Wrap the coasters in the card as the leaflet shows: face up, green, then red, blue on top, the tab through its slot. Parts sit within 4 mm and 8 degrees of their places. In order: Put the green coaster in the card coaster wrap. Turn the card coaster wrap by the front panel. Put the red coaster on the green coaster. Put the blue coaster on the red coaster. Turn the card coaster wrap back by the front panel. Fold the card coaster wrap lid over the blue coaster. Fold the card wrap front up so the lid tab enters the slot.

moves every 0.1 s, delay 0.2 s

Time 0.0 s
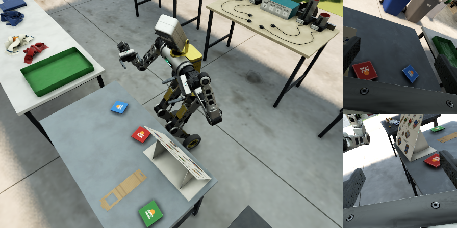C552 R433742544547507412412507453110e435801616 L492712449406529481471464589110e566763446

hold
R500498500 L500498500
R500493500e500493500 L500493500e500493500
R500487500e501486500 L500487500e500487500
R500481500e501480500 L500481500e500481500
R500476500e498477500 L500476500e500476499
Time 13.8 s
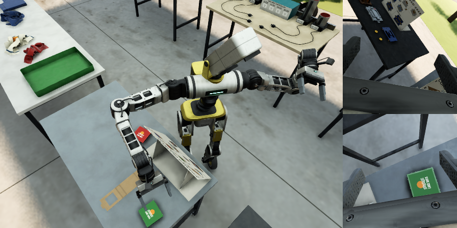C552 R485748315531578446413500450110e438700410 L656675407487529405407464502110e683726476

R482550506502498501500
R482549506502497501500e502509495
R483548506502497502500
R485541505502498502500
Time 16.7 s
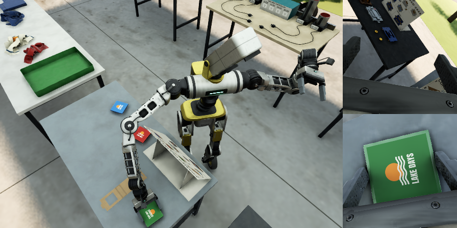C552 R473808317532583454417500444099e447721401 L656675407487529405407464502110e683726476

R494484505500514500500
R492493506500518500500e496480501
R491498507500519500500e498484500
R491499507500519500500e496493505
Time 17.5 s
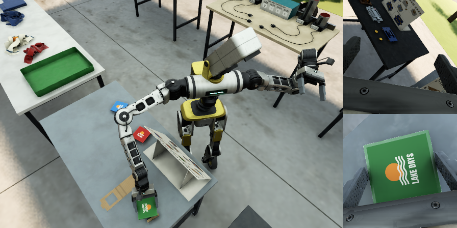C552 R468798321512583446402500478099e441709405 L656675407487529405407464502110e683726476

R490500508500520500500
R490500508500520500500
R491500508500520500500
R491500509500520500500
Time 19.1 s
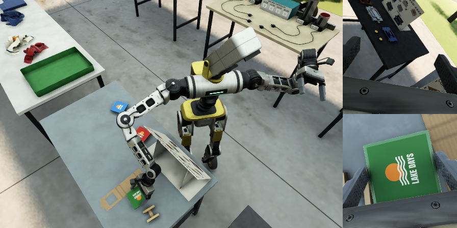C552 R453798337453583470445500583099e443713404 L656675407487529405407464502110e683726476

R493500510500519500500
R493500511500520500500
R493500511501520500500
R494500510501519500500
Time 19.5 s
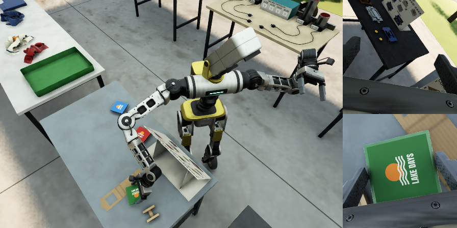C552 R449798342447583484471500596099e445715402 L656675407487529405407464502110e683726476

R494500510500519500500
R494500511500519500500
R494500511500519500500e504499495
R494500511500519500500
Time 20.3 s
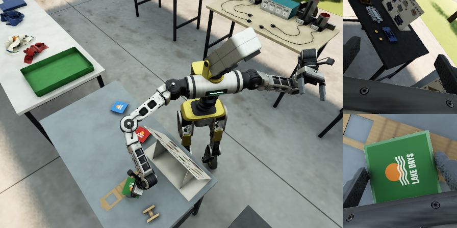C552 R444798351447583516528500596099e448716399 L656675407487529405407464502110e683726476

R495500510500519500500
R496500510500519500500
R496500510501519500500
R496501509500517500500
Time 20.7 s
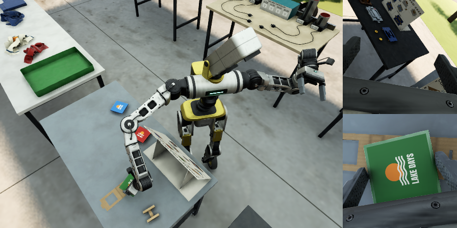C552 R442798355453583530554500584099e448717399 L656675407487529405407464502110e683726476

R497503507500514500500
R498503504500509500500
hold
R500500500
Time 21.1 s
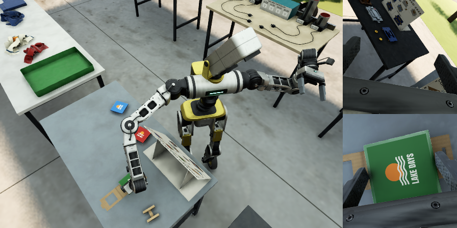C552 R440799359461583540571500570099e449719398 L656675407487529405407464502110e683726476

hold
R499501501
R496511504
R492522508500501501500
R493523507
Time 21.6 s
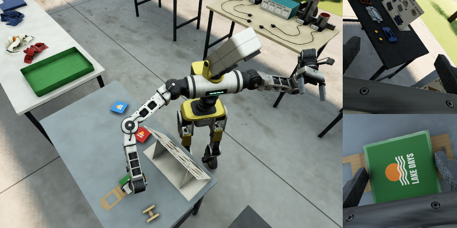C552 R440800359462583541573499568099e449719398 L656675407487529405407464502110e683726476

R496517503
R499512501
R500510500
R500507500
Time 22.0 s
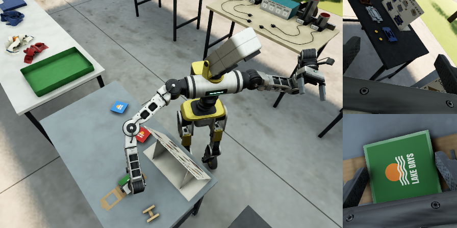C552 R437808362462583542574500567099e450723398 L656675407487529405407464502110e683726476

R500503500500500500511
hold
hold
hold
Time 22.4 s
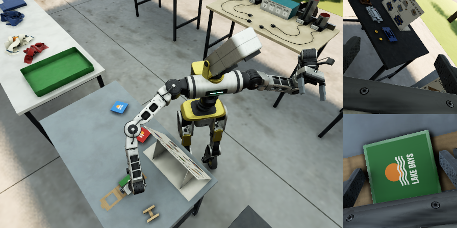C552 R438811362462583541574500567110e451724398 L656675407487529405407464502110e683726476

R503484496
R506470494499498499500
R507471496498493498500
R507482501498488497500
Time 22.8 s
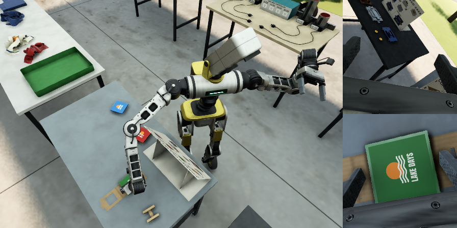C552 R438806360462583541573500568110e451723398 L656675407487529405407464502110e683726476

R506492504498484497500
R505498505497482497484
R505501506497481496500
R506502506498481495500
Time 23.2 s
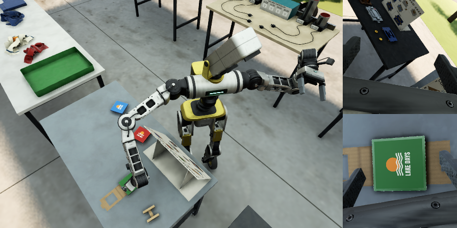C552 R441800361458586530559500581110e445717403 L656675407487529405407464502110e683726476

R506502506498481495500
R506502507498481496500
R506502507499482496500
R506502506499482495500
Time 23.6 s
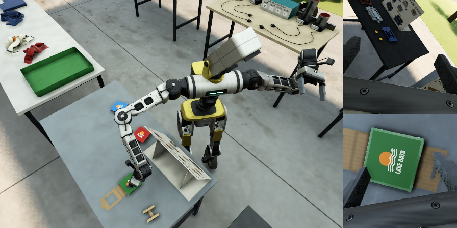C552 R444800363458589515534500594094e439715410 L656675407487529405407464502110e683726476

R506501506499481495500
R507501507500481495500
R507501507500482495500
R507501507500482495500
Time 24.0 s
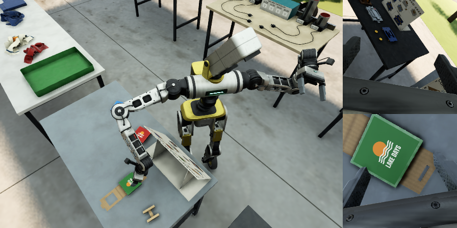C552 R447801366461592502507500600094e435713416 L656675407487529405407464502110e683726476

R507501508501481495500
R507502508501481495500
R507502507501481496500
R508501507501482496500
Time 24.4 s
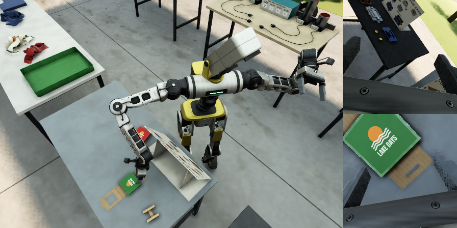C552 R450801369469595494479500598094e432711422 L656675407487529405407464502110e683726476

R508501508502482495500
R507501509503481495500
R507501508503481496500
R507501507502483497500
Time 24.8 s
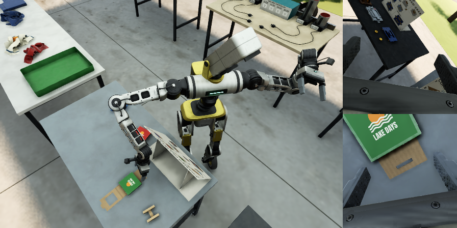C552 R453802373478597488453500588094e431709428 L656675407487529405407464502110e683726476

R506501506502487497500
R504500505502491498500
R502500502501495499500
hold
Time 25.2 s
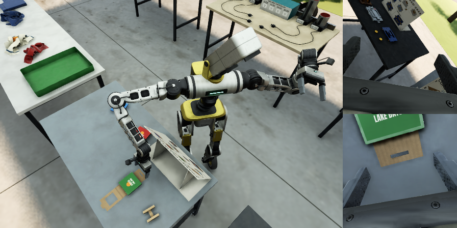C552 R456802376485598487434500575094e430708431 L656675407487529405407464502110e683726476

hold
R500505501503500496500
R501510502507500492500
R502513501509500490500
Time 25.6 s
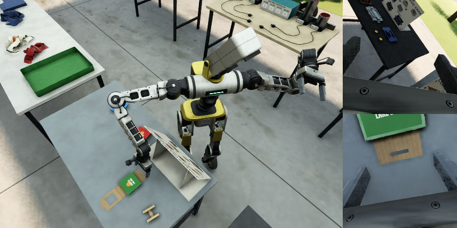C552 R456802376487598488432500573094e429708432 L656675407487529405407464502110e683726476

R502512500508500491500
R501513500506500493500
R501514500504500496500
R500515500
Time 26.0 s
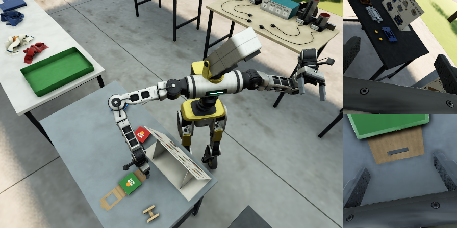C552 R457808376500600499432500573094e430709429 L656675407487529405407464502110e683726476

R500514500
R500509500
hold
R500504500500500499482
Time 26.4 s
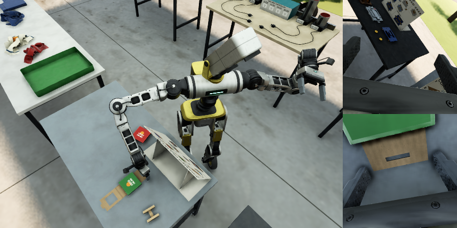C552 R457813376502600502432500573094e432712425 L656675407487529405407464502110e683726476

hold
R500504500500500500500
hold
R500504500500500499495
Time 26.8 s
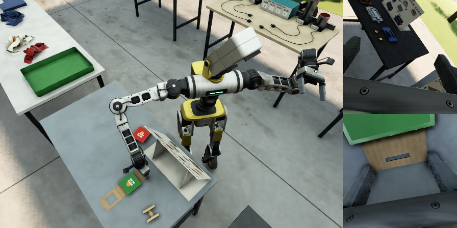C552 R457813376502600502432500573079e432712425 L656675407487529405407464502110e683726476

hold
hold
R501501500
R500500501
R496499504500502500500
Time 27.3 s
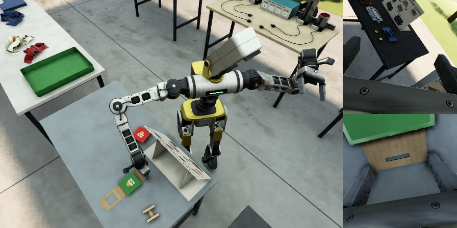C552 R457813376502600502432500573079e432712425 L656675407487529405407464502110e683726476

R491499509500504500500
R486499515500507500500
R482500520500509500500
R478500523500510500500
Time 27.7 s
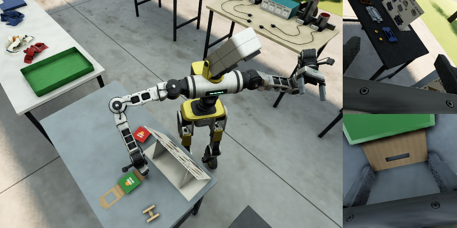C552 R455813378502600502434500575079e431711427 L656675407487529405407464502110e683726476

R477500524500510500500
R476500525500511500500
R476500525500511500500
R476500526500511500500
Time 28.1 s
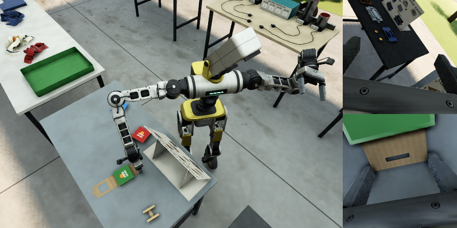C552 R447813386503600502444500583079e429707435 L656674407487529405407464502110e683726476

R476500526500511500500
R476500527500511500500
R477500527500511500500
R479500528500511500500e500492518
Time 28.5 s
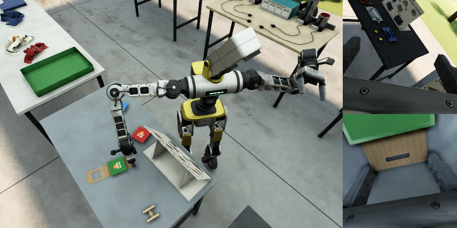C552 R436813399503600501460500592079e428702443 L656675407487529405407464502110e683726476

R481500528500511500500e501492517
R482500529500512500500e501493516
R484500531500512501500
R486500532500511500500
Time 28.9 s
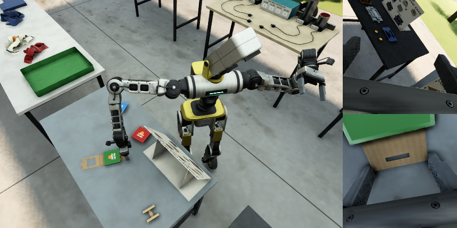C552 R428813409503600500473500596079e428698450 L656675407487529405407464502110e683726476

R489501534500511500500
R491500534500511500500
R494500535500510500500e503494516
R496500535500510500500e504494518
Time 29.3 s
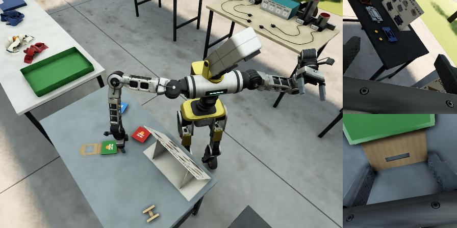C552 R421813424503600500492501600079e429694457 L656675407487529405407464502110e683726476

R499500534500510500500e504495516
R500501532500509500500e504496515
R499501529500508500500e504497515
R500500525500507500500e504498514
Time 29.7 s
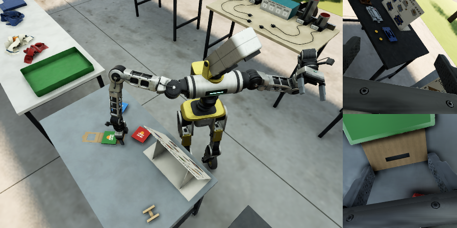C552 R419812439503600500508500600079e430691464 L656675407487529405407464502110e683726476

R500500520500506500500e504499513
R500500514500505500500
R500500511500503500500
hold
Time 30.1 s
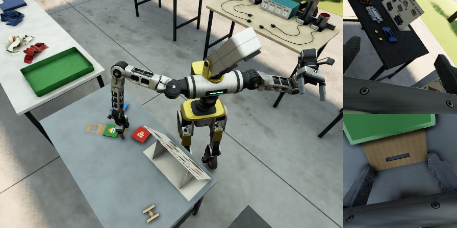C552 R419813450503600499518500598079e432690470 L656675407487529405407464502110e683726476

R499501502500500500515
R499501499
hold
hold
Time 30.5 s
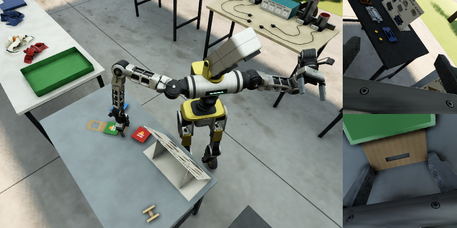C552 R419813453503600499521500598081e433690472 L656675407487529405407464502110e683726476

hold
hold
R500486499 L499509498502504498500
R499472497500500502500 L499519496504508496500
R495467486501498507500e505469485 L500527494505511494500
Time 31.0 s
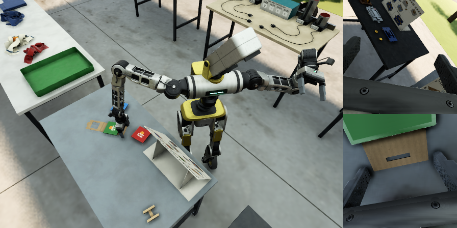C552 R419812452503600499521500598094e433690471 L656675407487529405407464502110e683726476

R493472473502496512500e501470466 L500530493506513492500
R494480467503495513500 L499528492506513492500
R494486466502495513500 L499525494505512493500
R491486465501495514516 L499526496505512494500
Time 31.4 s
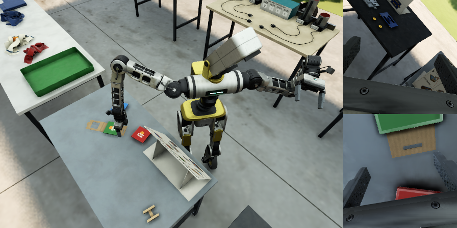C552 R417799445491600502517500599094e435678466 L656686405474539411405473516110e680732476

R489484461501494516500 L500528495505513493500
R488482457501494518500 L500530493505514492500
R489482455501494519500 L500531493505515491500
R490483459501494517500 L500530494504514491500
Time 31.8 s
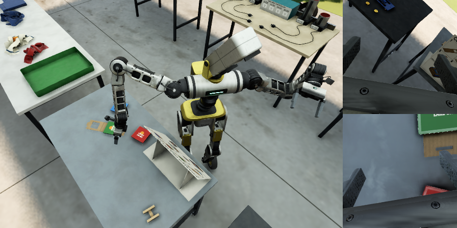C552 R413793429469595502509500600110e434677463 L655698402463548420407481532110e679737476

R491485465501495514500 L500530495504514491500
R494489475500496511500 L500530494503515491500
R497495488 L501529494503515492500
L501526495503513492500
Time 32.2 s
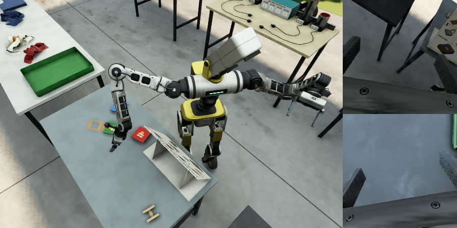C552 R409786413448585501501500600110e432683458 L655711400454558433414491551110e677739476

R500500500 L501521497502510493500
L500514498501507496500
L500507499
hold
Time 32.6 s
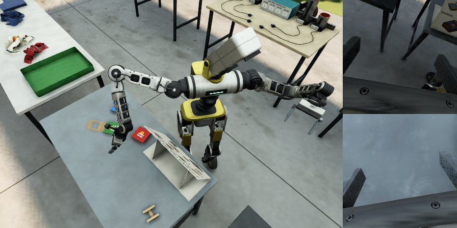C552 R409785411446584500500500600110e431684457 L656721398449565444424497565110e677739476

hold
hold
B499500500
B495500500
B490500501
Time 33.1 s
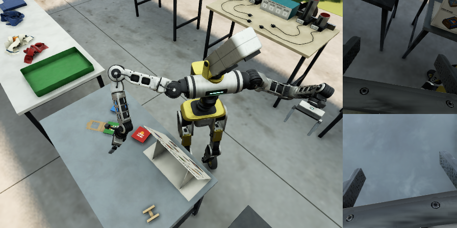C552 R409785411446584500500500600110e431684457 L656722398448565445425497566110e677740476

L500499501 B484500501
R500500501 B478500502
B472500502
B467500502
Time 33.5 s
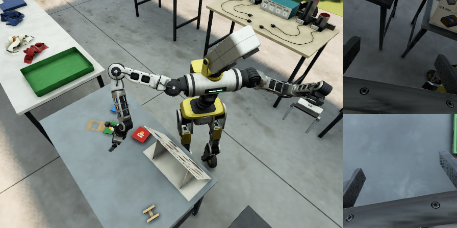C552 R408785416446584500500500600110e430684461 L655722402449565444425497566110e676739480

B462500503
B457500503
B452500503
B448500504
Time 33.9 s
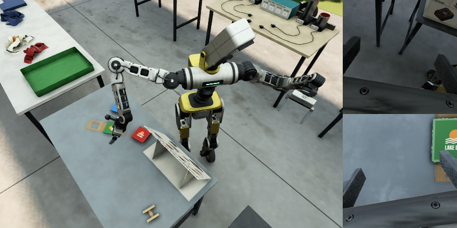C552 R406785429446584499499500600110e428684473 L653722418449565444424497565110e674739494

B444499504
B440499504
B437500504
B434500505
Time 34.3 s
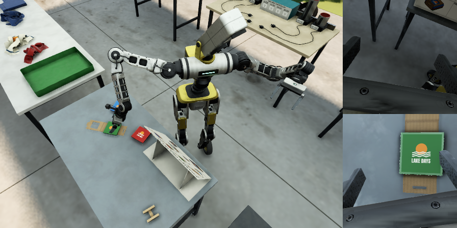C552 R402785450446584499498500600110e424684493 L649722441450565443424497565110e670739517

B431500505
B429500505
B427500505
B426499506
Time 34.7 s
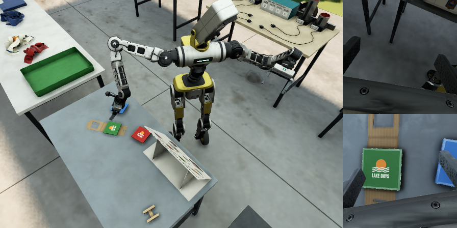C552 R398785473446584498496500600110e419684519 L645722467450565443423497564110e664739546

B425499506
B425499505
B425500505
B426500505
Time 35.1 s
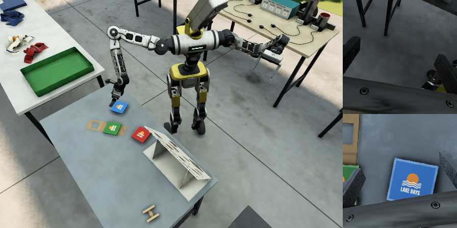C552 R391785505446584497495500600110e412684548 L639722504451565442422497562110e657739579

B426500506
B427500505
B429500505
B432499505
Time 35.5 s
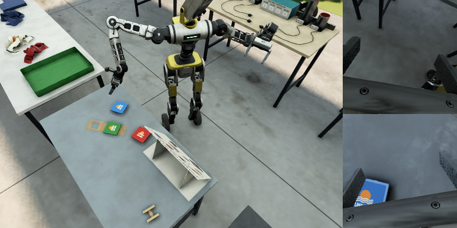C552 R385785534446584496493500600110e405684577 L632722537452565441421497561110e649739612

B435499505
B438500504
B441500504
B444500504
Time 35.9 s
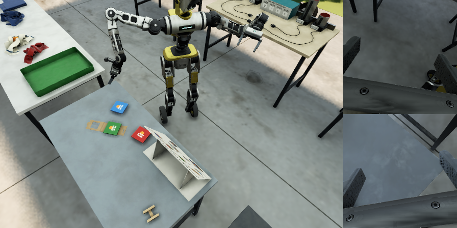C552 R379785560446584495492500600110e398684604 L626722566453565440420497560110e642739643

B448500504
B453500504
B458500503
B463500502
